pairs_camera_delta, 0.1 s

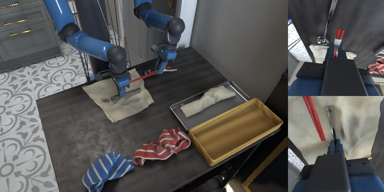R -103 -12 1028, 0 65 76, 46 67 -58, 7. L 73 -127 1065, -27 73 63, 46 67 -58, 16. Base. Camera 790, -1 -65 -76

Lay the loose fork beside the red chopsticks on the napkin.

R: position x=+1 y=+2 z=+0 grip=-2 | L: position x=+0 y=+0 z=+0 grip=-6 | base forward=+0 left=+0 turn_left=+0.0
